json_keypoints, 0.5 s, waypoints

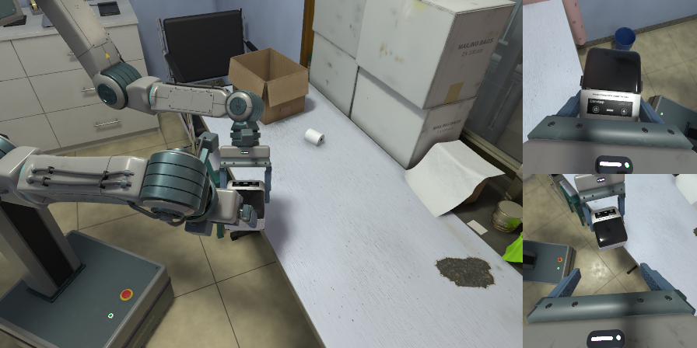R 706 -50 283, -3 51 -86, 98 18 8, 110. L 681 111 174, 22 -53 -82, -93 -38 0, 88. Camera 933 -411 762, -28 69 -66, 93 38 0
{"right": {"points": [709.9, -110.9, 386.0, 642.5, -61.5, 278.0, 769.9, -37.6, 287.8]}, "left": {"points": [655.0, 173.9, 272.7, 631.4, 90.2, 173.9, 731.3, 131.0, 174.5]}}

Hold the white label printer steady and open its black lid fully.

{"right": {"points": [700.1, -93.4, 376.5, 635.2, -25.2, 277.7, 765.2, -24.6, 278.1]}, "left": {"points": [698.4, 113.4, 297.5, 650.2, 44.5, 198.9, 747.9, 45.4, 198.9]}}
